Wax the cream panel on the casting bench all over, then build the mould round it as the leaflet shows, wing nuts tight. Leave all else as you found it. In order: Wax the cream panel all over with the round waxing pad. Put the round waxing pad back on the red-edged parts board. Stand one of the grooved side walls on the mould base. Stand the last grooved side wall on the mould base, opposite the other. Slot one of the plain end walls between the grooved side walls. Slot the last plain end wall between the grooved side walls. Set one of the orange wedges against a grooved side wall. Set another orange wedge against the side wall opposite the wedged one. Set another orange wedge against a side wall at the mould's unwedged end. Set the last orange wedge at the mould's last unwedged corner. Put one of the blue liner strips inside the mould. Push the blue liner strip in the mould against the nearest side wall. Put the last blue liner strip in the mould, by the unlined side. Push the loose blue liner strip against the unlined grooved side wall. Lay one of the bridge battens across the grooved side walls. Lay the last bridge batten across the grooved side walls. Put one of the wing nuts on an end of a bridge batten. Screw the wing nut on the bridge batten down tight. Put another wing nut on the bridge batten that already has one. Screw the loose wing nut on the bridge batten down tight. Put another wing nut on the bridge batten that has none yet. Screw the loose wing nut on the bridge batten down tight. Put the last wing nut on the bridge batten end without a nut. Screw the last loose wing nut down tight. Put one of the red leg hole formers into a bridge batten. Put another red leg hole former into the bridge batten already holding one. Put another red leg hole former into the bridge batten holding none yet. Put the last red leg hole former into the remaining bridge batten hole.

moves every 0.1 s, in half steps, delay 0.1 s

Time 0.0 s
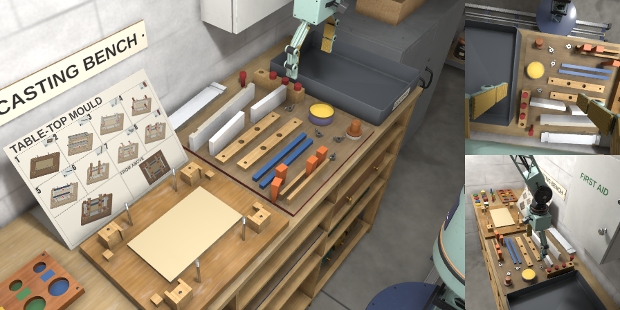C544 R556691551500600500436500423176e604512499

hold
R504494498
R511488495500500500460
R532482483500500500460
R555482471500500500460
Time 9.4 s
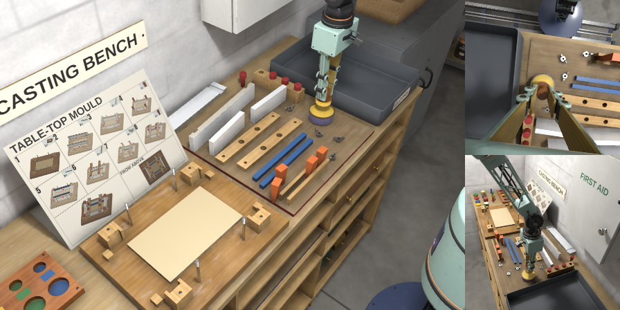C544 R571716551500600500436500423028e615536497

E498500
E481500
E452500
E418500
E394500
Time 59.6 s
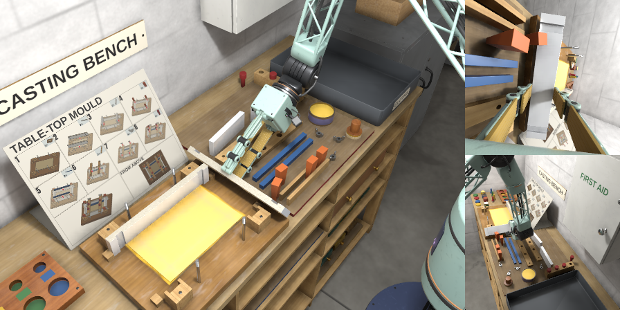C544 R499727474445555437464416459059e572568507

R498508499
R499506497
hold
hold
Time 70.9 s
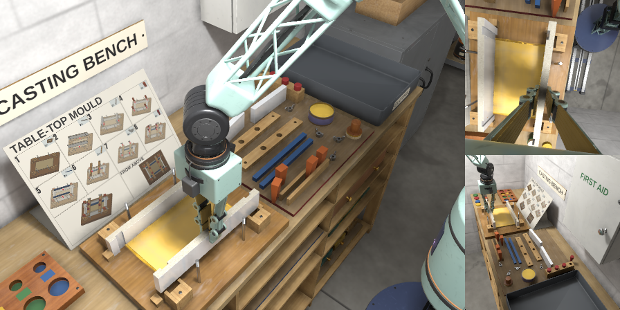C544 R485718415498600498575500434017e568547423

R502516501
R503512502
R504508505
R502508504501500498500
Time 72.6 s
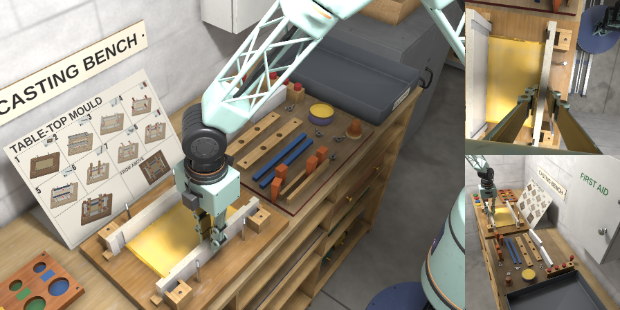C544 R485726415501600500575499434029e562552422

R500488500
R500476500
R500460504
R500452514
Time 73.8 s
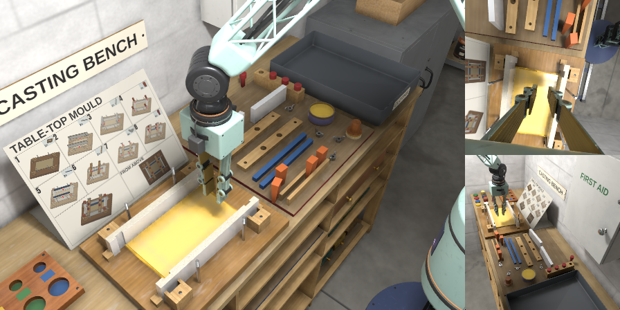C544 R487711444501600499577499437031e571544439

R509496612504496500500
R508498614504496500500
R509500612504496500500
R508500614503496499500
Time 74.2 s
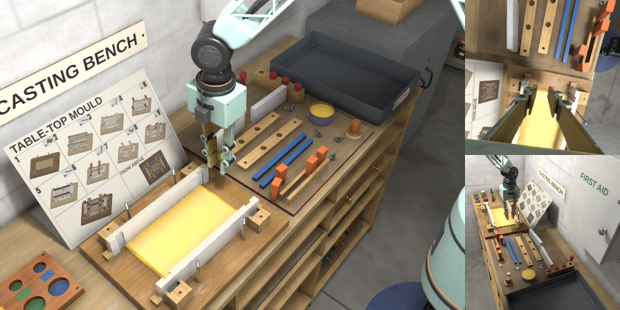C544 R489710467500600499579499439031e573544451

R508502614503496499500
R508504614504496500500
R509508612504496500500
R508510614504496500500
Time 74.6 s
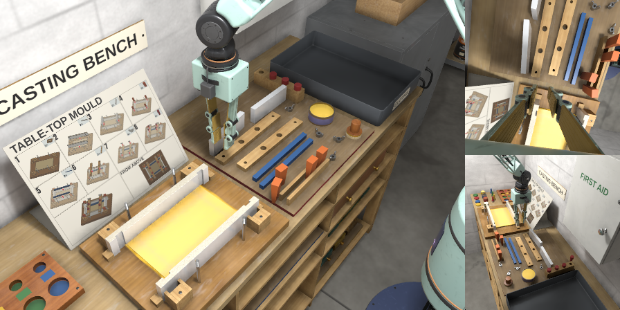C544 R491710491500600498581499441031e574546464

R509514612504496500500
R507516607504496500500
R507522590
R505526567
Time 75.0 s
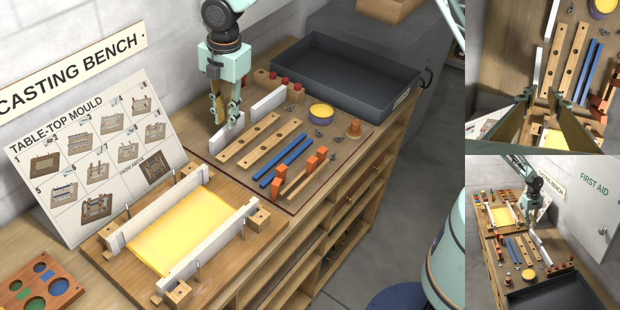C544 R493712514500600499583499444031e573551476

R502532537
R500534514
R499524502
R499514497
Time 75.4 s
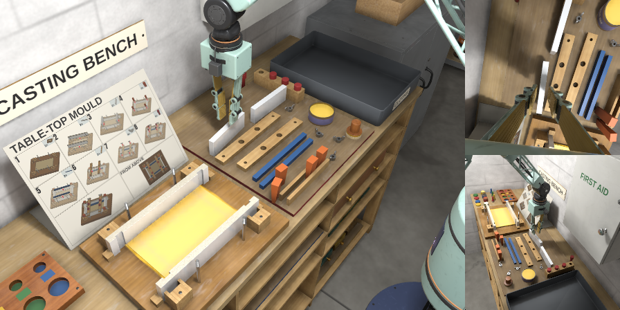C544 R493719523500600499583499444031e571555483

hold
hold
R500500500
hold
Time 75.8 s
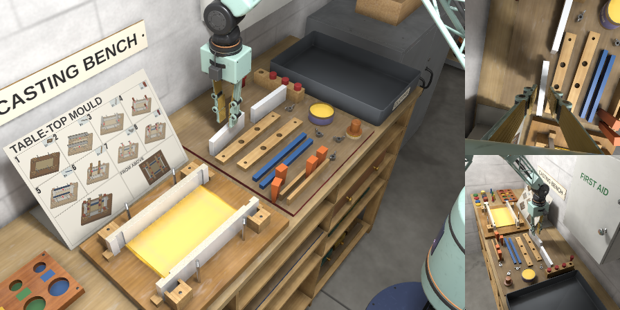C544 R493720523500600500583500444031e570556483

R500502500
R501512498
R501524498500498500500
R500540500
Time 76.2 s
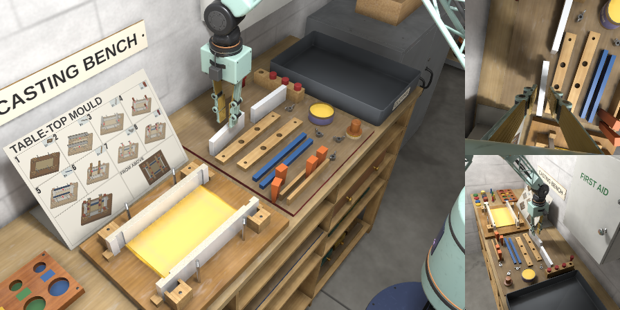C544 R493721523500600500583500444031e570556483

R500546500
R499540502
R500526500
R500510500
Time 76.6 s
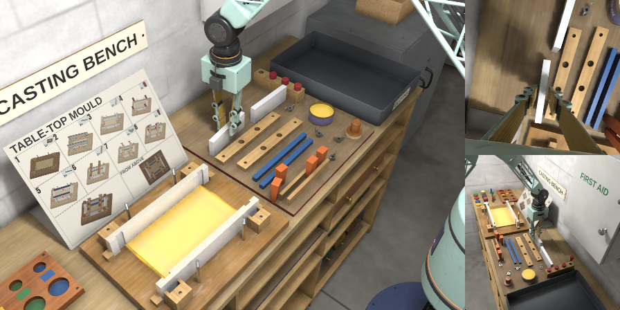C544 R493730523501600500583500445031e566560485

hold
hold
R500500500499500502479
hold
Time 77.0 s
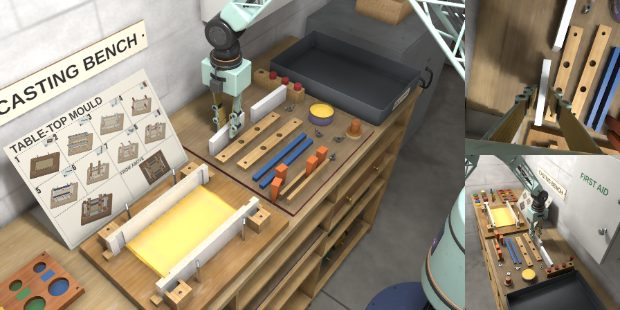C544 R493731523500600500583500445031e565561485

R500500500
hold
hold
hold
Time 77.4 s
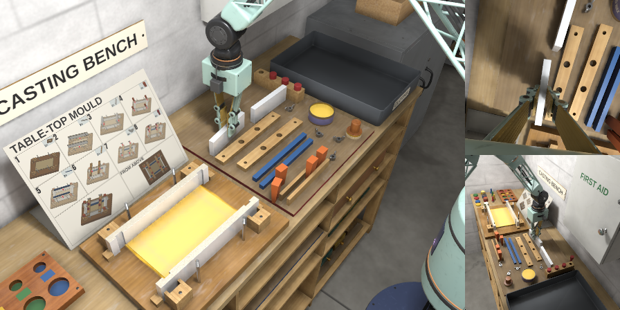C544 R493731523499600500583500445017e566561485

hold
hold
R500498500
R500488500
R498474499
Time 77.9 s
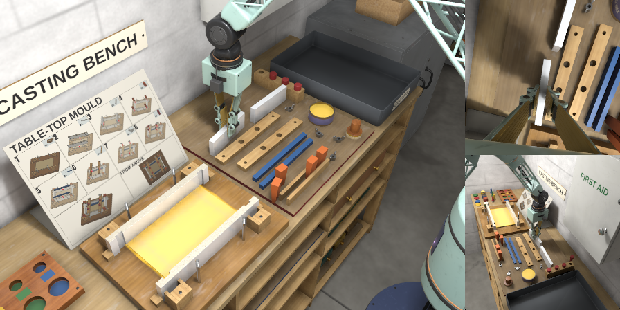C544 R493731523500600500583500445017e566561485

R497450493
R494434484
R489434469501496498500
R482444458501490498500
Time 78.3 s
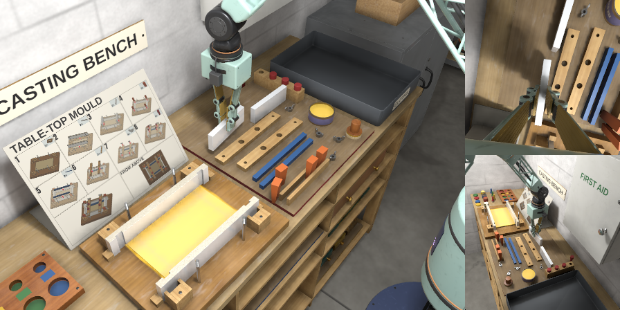C544 R493722521499600500583501445017e569556482

R475454439499480497500
R469454423498472499500
R464458408498466499500
R460464403498464499500
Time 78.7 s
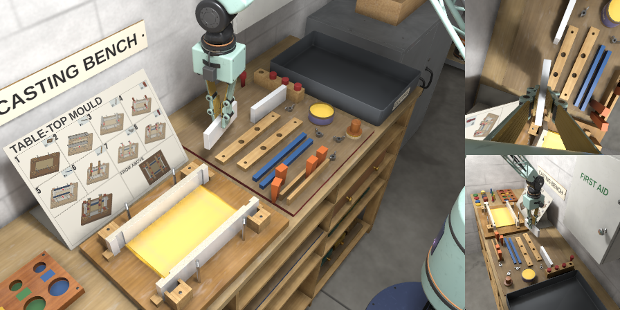C544 R488711510500600501590500456017e571551473

R458468399497464501500
R459472398497462501500
R461478399497462501500
R459480398497462501500
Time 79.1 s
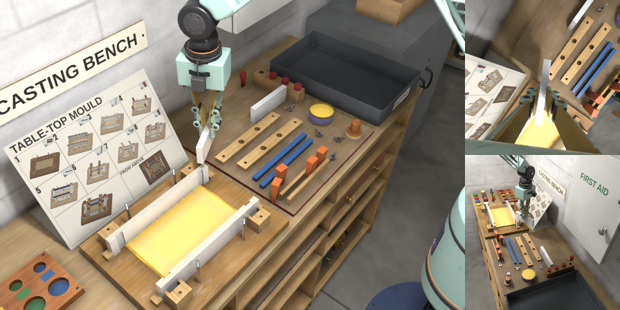C544 R480705490500600501598500480017e570549461

R459484398497462501500
R459486398497462501500
R459488398497462501500
R459490398497462501500
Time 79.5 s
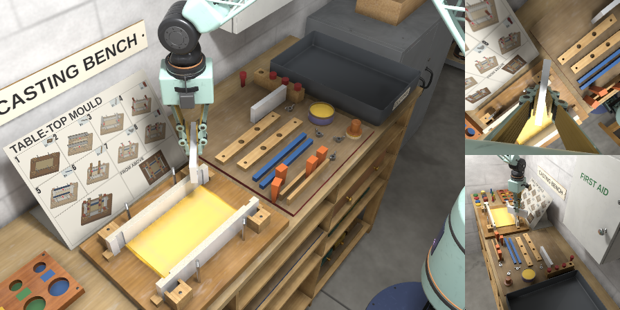C544 R471701468501600501600499508017e566549450

R459492398497462501500
R457494396496462502500
R459496398496462502500
R457498396496462502500
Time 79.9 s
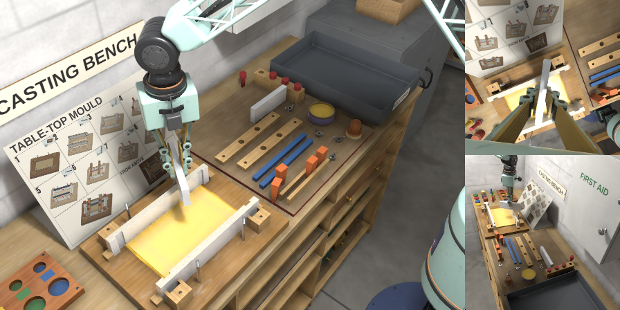C544 R463699447501600501594499535017e562552439

R457500396499462502500
R459502398499462502500
R459506400499462502500
R462510407497464501500
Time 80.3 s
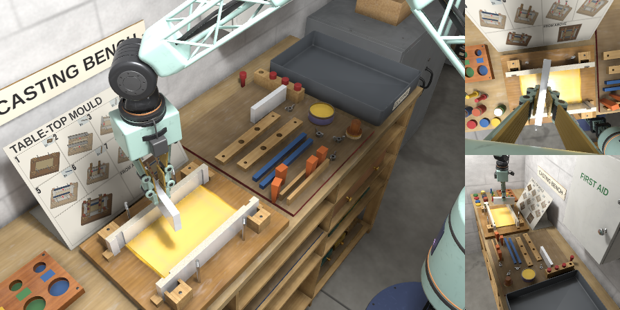C544 R454699426501600501581499559017e556557428

R467510417496472502500
R472516432496482502500
R479520448496490502500
R483530460
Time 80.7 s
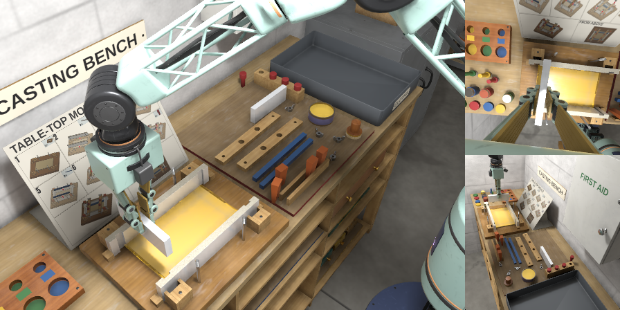C544 R447701409501600501567499574017e551563419

R491532477499500502500
R497530493
R502522501
R501514503
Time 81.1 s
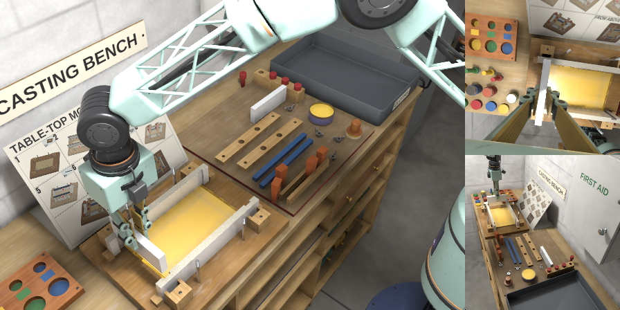C544 R445707403500600501566499575017e548567416

R500504500
hold
R500500500
hold
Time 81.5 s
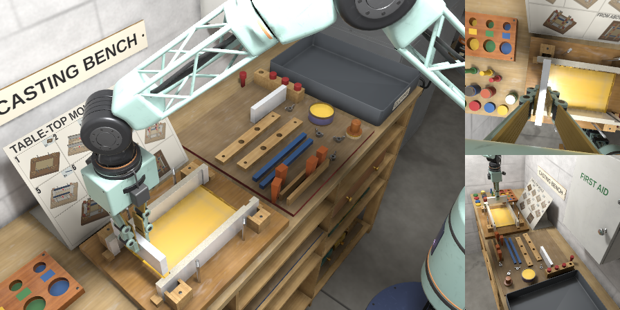C544 R445710403500600500566500575017e547567416

R500500500
R500506500
R500514500
R500520500
R500524500
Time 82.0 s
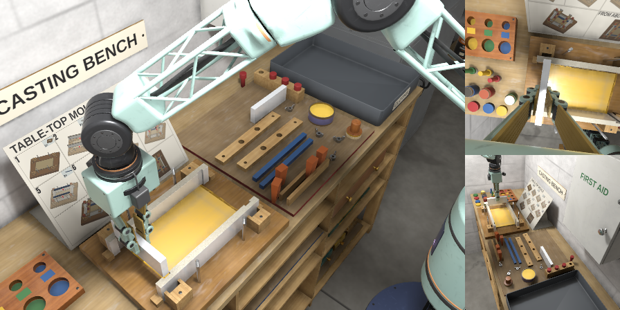C544 R445712403500600500566500575017e547568416

R500536500
R500550500
R502556501
R502550501
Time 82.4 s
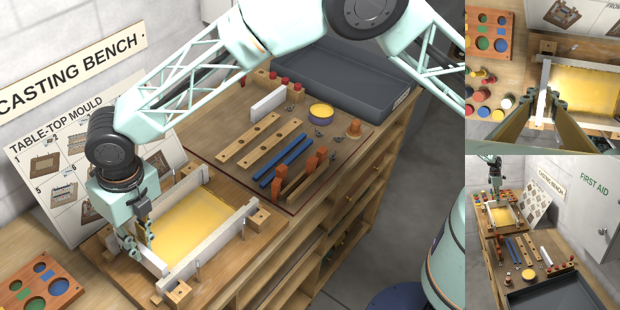C544 R445720403500600500566500575017e544571416

R502536501
R500522500
R500510500
hold
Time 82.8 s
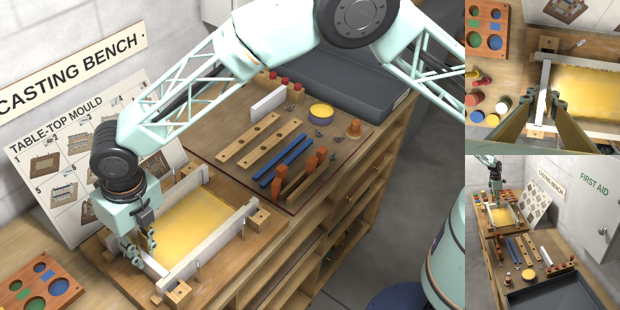C544 R445726403500600500566500576017e541574416

hold
R500504500500500500511
hold
hold
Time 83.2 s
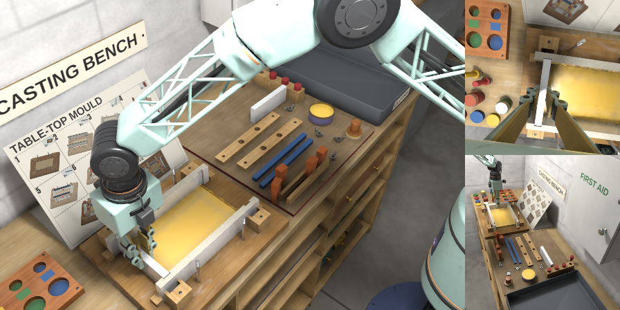C544 R445727403500600500566500575021e541574416

hold
hold
R500490500
R500476500
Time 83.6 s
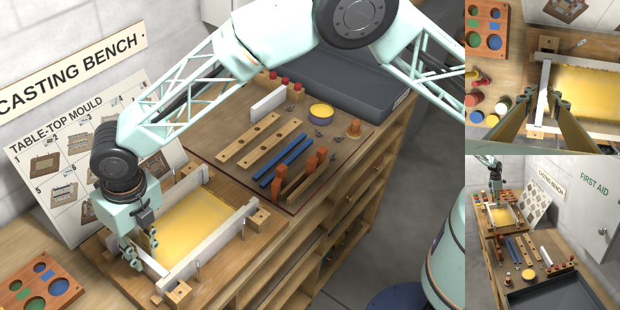C544 R445727403500600500566500575028e541575416

R500458500
R503452507
R512456522500502500500
R522466543500504500503
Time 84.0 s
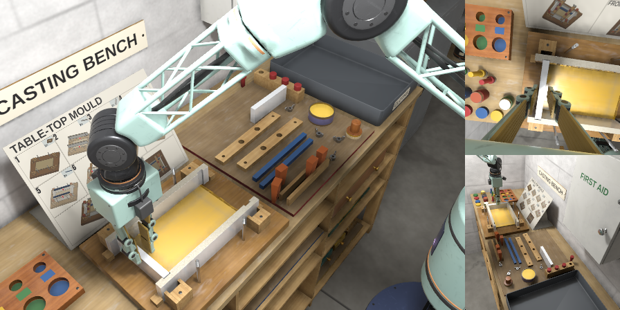C544 R445719404500600500566500575028e544571416

R534478565500512500500
R540482578500522500500
R547484590501528498500
R550484596501530498500
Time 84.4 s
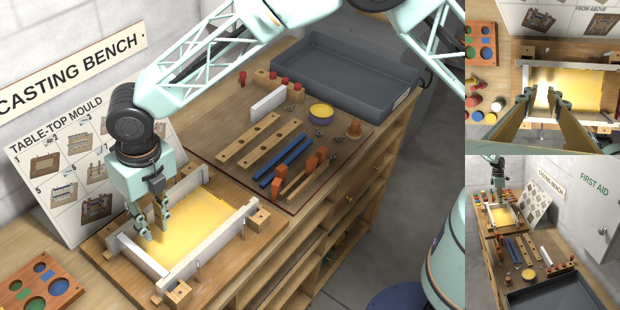C544 R453714418499600500574501568031e550564423

R552488600501530498500
R552490600501532498500
R552492597502532497500
R552492600502530497500
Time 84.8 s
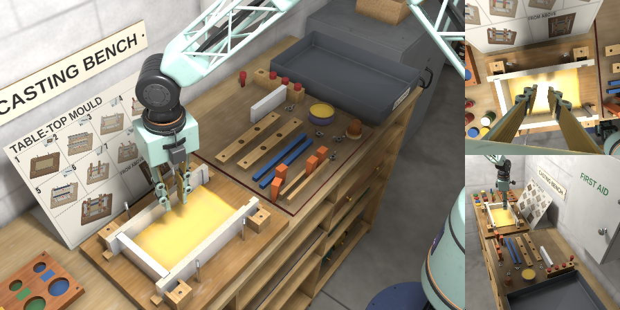C544 R463712438498600499587502550031e557556434

R552494600502530497500
R552496600501530498500
R552498600502530497500
R552496600502530497500
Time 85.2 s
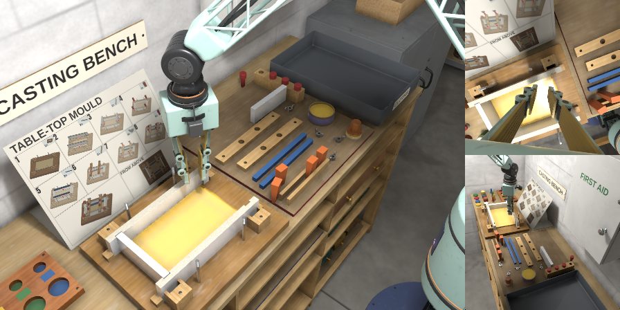C544 R474711458499600499595502530031e564551445

R551496599502532497500
R552498600501532498500
R551500599504530498500
R552498600504530498500
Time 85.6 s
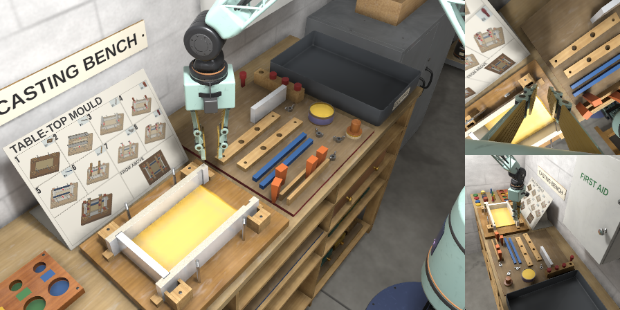C544 R485710479499600499600501508031e570547456

R552498597504532498500
R552500600501532498500
R551502599501530498500
R552502600504530498500
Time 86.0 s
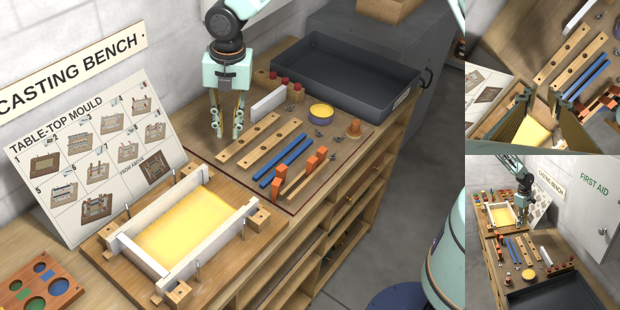C544 R496710499499600499599501485031e576545467

R552502597504530498500
R552504597504532498500
R551504602501532498500
R551504599501530498500
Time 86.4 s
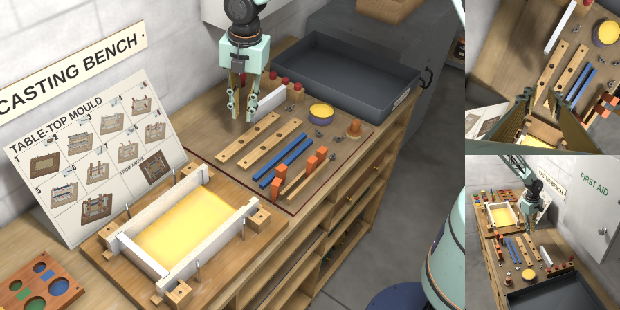C544 R506711519499600499593500464031e582545477

R552506600504530498500
R552508597504530498500
R548510595504530498500
R546510591503528499500
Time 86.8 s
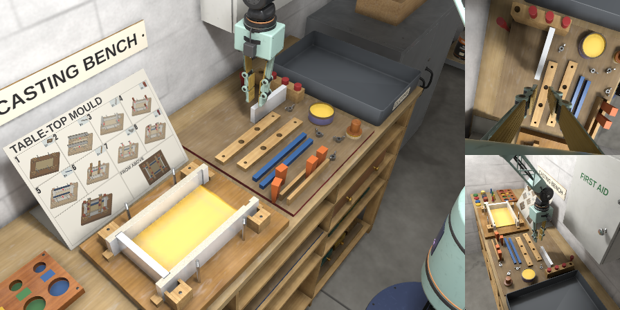C544 R517712540499600499583500445031e587546489

R542512579503522499500
R535512568504514498500
R528516556
R523520546
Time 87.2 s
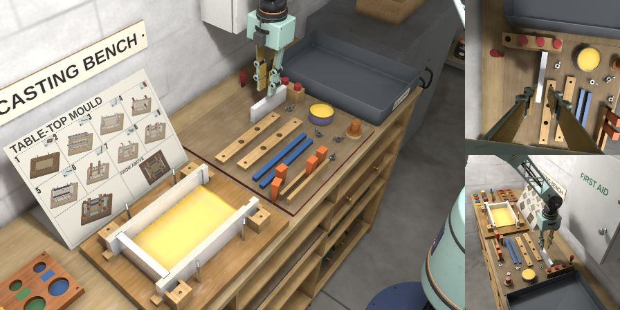C544 R525714556499600499575500433031e591549499

R517526530503500499500
R506528513
R502522501
R500514500
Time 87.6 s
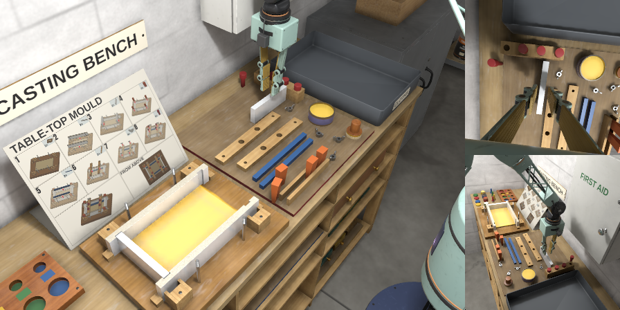C544 R528719561500600499575500433031e590552504

hold
R498502499
hold
hold
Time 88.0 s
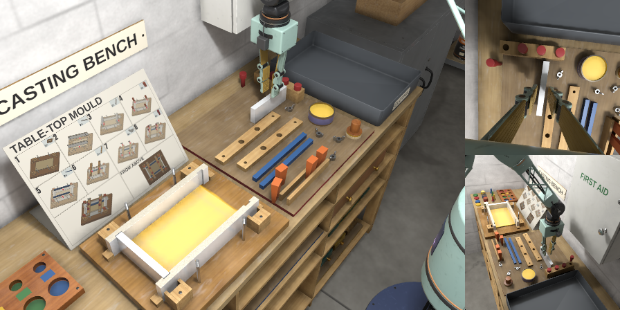C544 R528720561500600500575500433031e589552504

R500512500
R500524500
R498540499
R498546499
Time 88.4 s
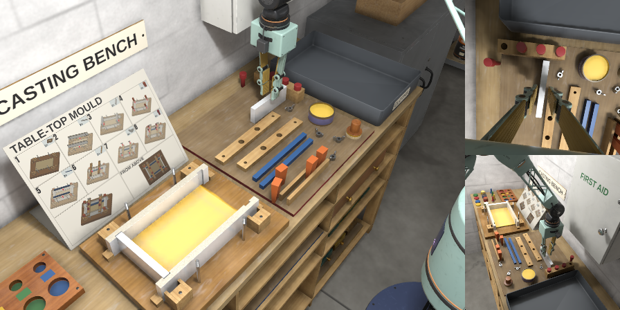C544 R528724561500600500575500433031e588553505

R500538500
R500526500
R500510500
hold
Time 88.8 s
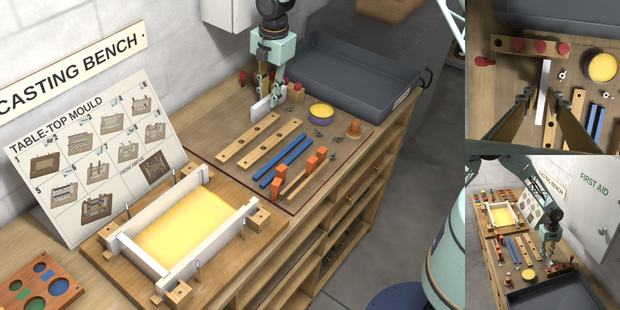C544 R528731561500600500575500433031e585557508

hold
R500498500500500500480
R500500500
hold
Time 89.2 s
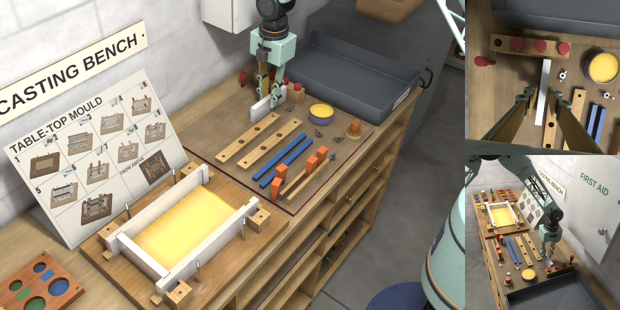C544 R528731561500600500575500433026e585557508

hold
hold
hold
R500498500
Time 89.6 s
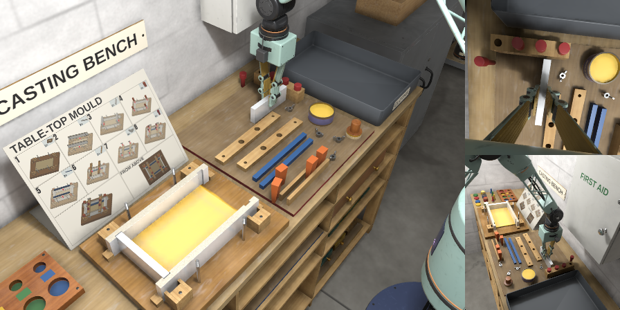C544 R528731561500600500575500433017e585557508

R500488500
R500474500
R497452493
R494436487
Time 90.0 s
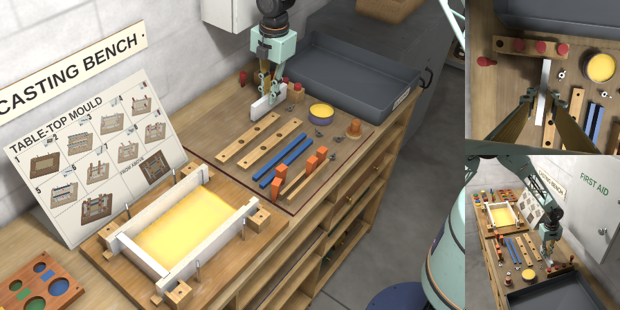C544 R528727560500600500575500433017e586556507

R491436473500504500500
R487446461498512499500
R481458445498522499500
R477458433498528499500
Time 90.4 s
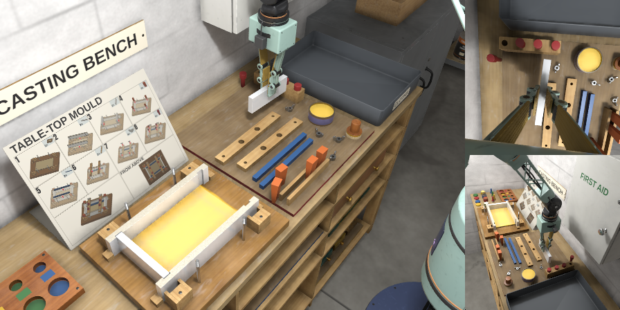C544 R525716554500600500571501429017e590549500

R473462423498534499500
R473466421498536499500
R471472420497538501500
R472474418497538501500
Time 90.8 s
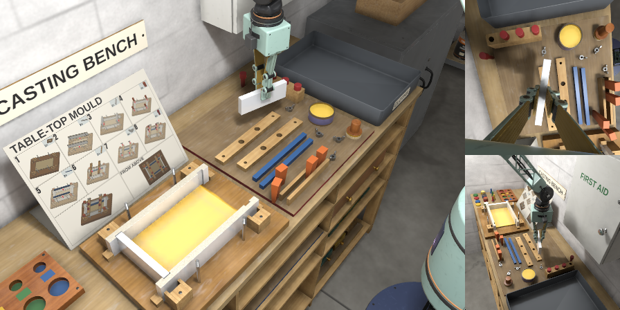C544 R520708539500600501551501414017e590544489

R472478418497538501500
R470482417497538501500
R469484418497536501500
R470486417497536501500
